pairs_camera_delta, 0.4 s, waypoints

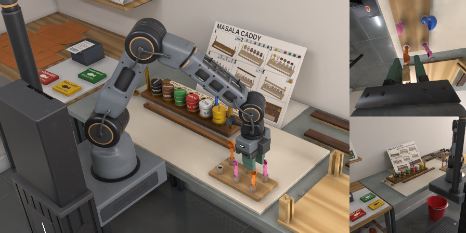R 231 133 1512, 10 83 55, 70 -45 55, 30. Base. Camera 1096, -9 -83 -55

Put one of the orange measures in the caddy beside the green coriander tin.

position x=+2 y=+23 z=+15 | base forward=+0 left=+0 turn_left=+0.0
